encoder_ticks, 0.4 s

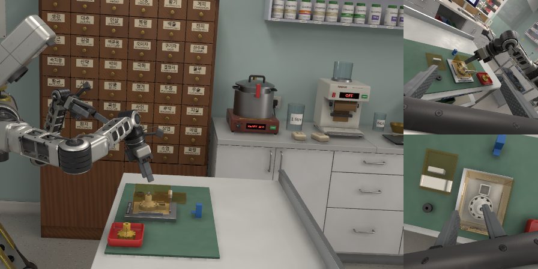R joints 83 56 -74 105 -107 87 43, 506 -258 974, 34 -1 -94, 7 -100 3, 40. L joints 31 16 -12 139 -120 81 24, 388 26 1113, 48 -84 -24, -75 -54 38, 110. Torso joints 384. Camera 3 -1825 1540, 39 89 -24, 92 -39 7
2987,2679,1204,3243,834,3042,2541,40,2406,2233,1906,3634,683,2968,2320,110,384

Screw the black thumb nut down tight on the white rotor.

3033,2513,1173,3123,905,3102,2431,43,2405,2233,1906,3634,683,2967,2320,110,384
